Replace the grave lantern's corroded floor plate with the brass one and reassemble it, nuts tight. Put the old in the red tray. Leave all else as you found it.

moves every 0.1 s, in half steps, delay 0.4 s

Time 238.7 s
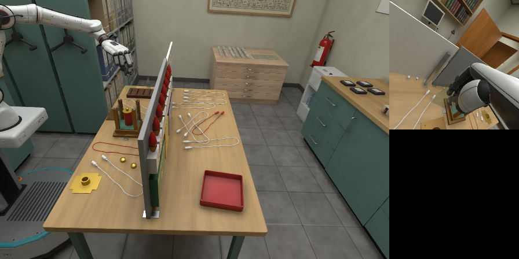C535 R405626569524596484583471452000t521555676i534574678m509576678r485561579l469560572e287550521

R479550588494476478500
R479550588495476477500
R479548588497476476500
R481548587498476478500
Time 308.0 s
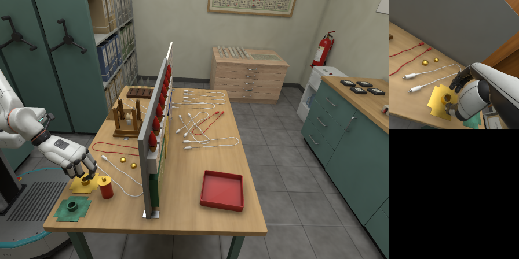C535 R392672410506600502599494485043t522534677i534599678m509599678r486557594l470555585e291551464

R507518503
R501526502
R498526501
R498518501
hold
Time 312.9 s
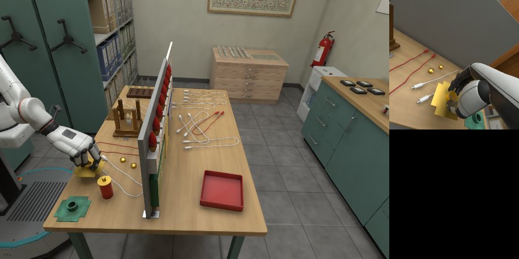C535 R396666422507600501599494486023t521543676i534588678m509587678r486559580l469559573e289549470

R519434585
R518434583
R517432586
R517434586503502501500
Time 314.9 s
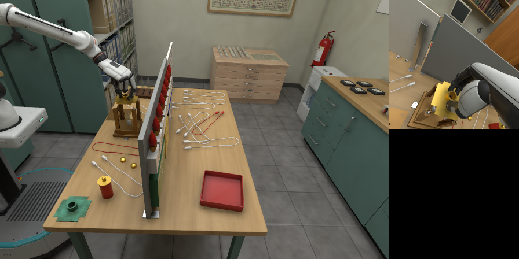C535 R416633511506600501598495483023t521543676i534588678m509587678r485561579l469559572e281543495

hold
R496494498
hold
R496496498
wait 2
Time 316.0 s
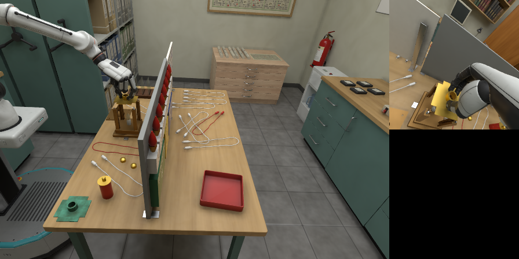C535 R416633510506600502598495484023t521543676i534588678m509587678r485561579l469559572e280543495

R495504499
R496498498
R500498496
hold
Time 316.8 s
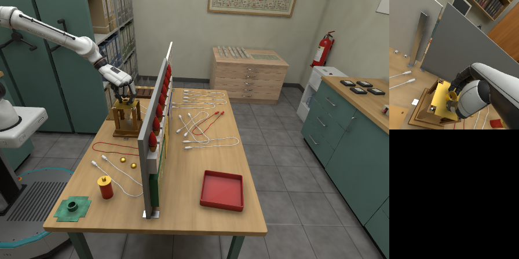C535 R416640510504600500598496481023t521542676i534588678m509587678r485561579l469559572e283544496

R495496503
R494498501
R493498500
R493498497
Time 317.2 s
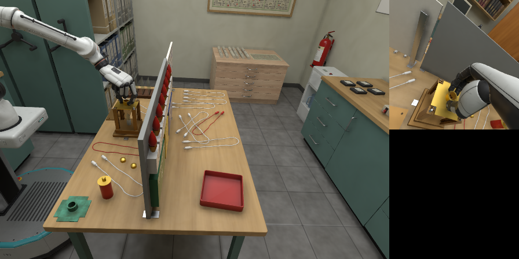C535 R416640510504600500598496481023t521542676i534588678m509587678r485561579l469559572e283544496

hold
R497502495
R498504497
hold
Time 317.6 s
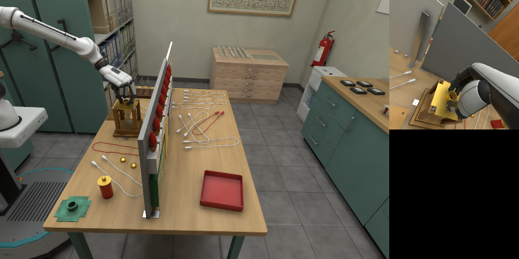C535 R416641511505600500598495481023t521543676i534588678m509587678r485561579l469559572e283544496

hold
hold
R496502498
R496508498502500499500
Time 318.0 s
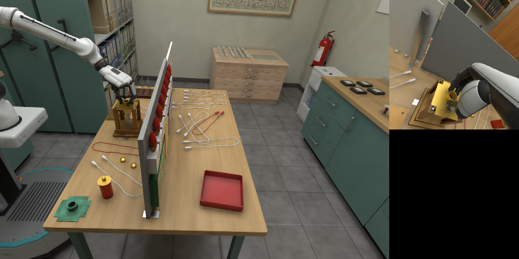C535 R416641510505600500598495481023t521543676i534588678m509587678r485561579l469559572e283544496

R496522498502500496500
R496534498502500496500
R496546498
R496552498502500499500
R496556498
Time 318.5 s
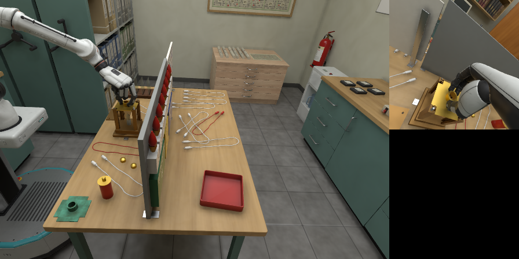C535 R416643510505600500598495481023t521543676i534588678m509587678r485561579l469559572e283544496

R496554498
R497554499
R496552500
R496540500
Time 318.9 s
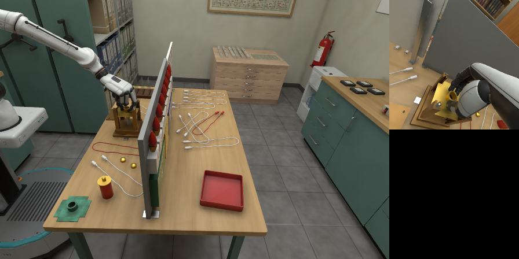C535 R416653510506600501598494481023t521543676i534588678m509587678r485561579l469559572e286545496

R496524498
R496510498
hold
hold
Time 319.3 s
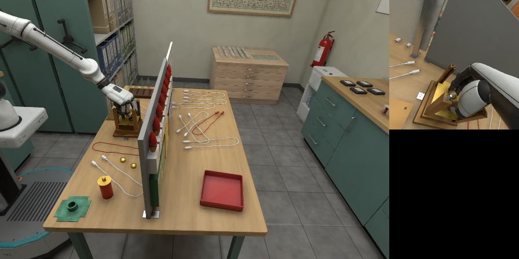C535 R416665510506600501598494481023t521543676i534588678m509587678r485561579l469559572e292547497

hold
R497498499
R497502499
R496506498
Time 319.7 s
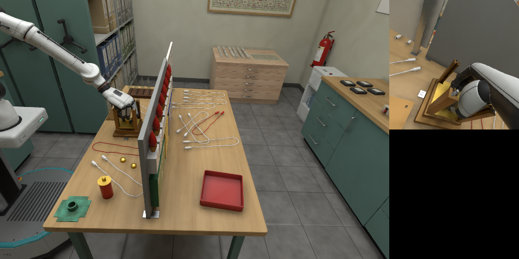C535 R416669510507600501598494481023t521543676i534588678m509587678r485561579l469559572e294548497

R496506498
R496506498
R497506499
R497508499
R496508500
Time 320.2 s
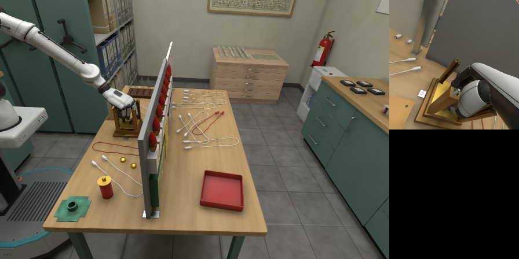C535 R416670510507600501598494481023t521543676i534588678m509587678r485561579l469559572e295548498

R497496499
hold
hold
hold
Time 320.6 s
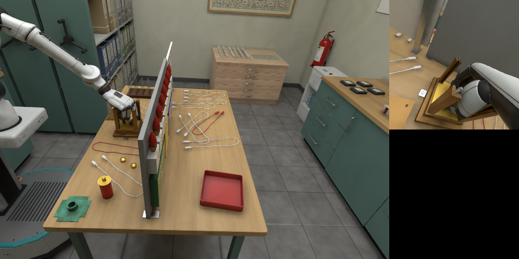C535 R416671510507600501598494481023t521543676i534588678m509587678r485561579l469559572e295549498

hold
hold
R496498498t502514497i499492498m500493498
Rt500501500i500499500m500499500
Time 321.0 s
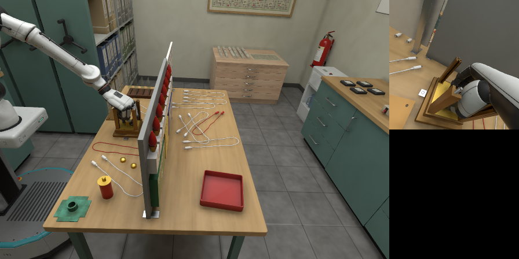C535 R416671510507600501598494481023t521543676i534589678m509588678r485561579l469559572e295549498

Rt500499500i500501500m500501500
Rt500499500i500501500m500501500
Rt500498499i499502499m500502499
Rt500497499i499502499m500502499
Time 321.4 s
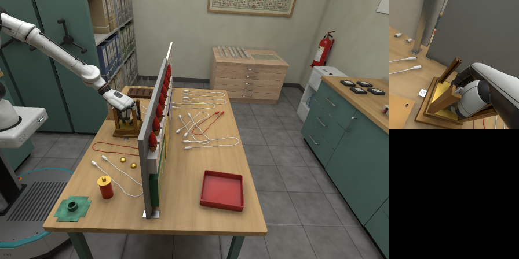C535 R416671510507600501598494481025t521543677i534589678m509588679r485561579l469559572e295549498

Rt500491500i499508500m500510499r500499502l500499502
Ri500509500m500511500r500499505l501497507
Ri500506500m500511500r500498505l501498505
Ri500501500m500506500r500497509l502496506
Rr500499505l501497506
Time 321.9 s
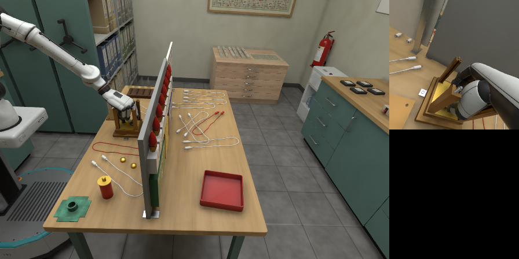C535 R416671510507600501598494481031t521540676i534593678m509591678r485561580l469559572e295549498

Rt500498501r500501505l501498507
Rm500499500r500500503l501499507
Rm500498500r500500503
Rm500497500r500499502l500501503
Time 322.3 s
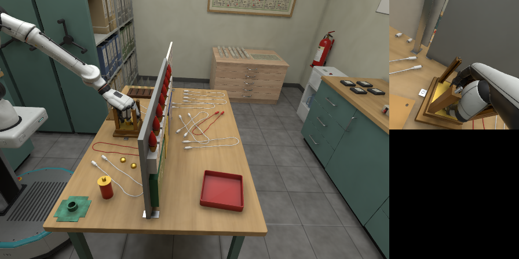C535 R416671510506600501598494481047t521533676i533600678m509603678r486558588l469556579e295549498

R499490498r500499502l500501500
R499472498m500498500r500499501l500500498
R499442498t500501500m500498500l500500498
R498412497
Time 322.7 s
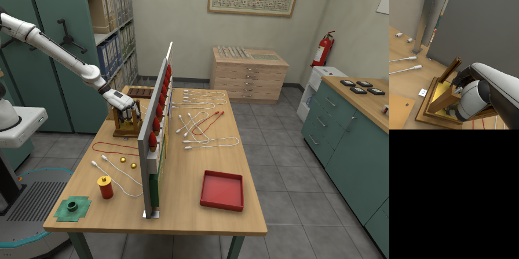C535 R416671510506600501598494481046t521534677i533599678m509603678r486558593l470555586e295549498

R499392498m499499500
R499388498m499499500
R500390493
R500400481m501500500
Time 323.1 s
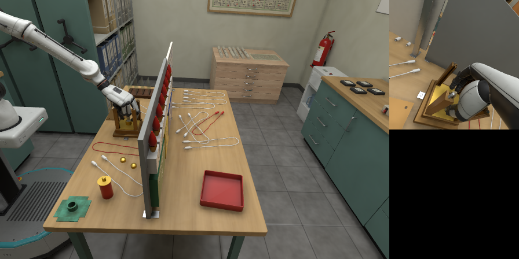C535 R416663510507600501598494481046t521533677i533599678m509600678r486557594l470555585e292547497

R501418460t500496499i500505500m501505500
R501448429499500503500t500490499i500510500m500511500
R503480405t500491500
R505500394501500502500
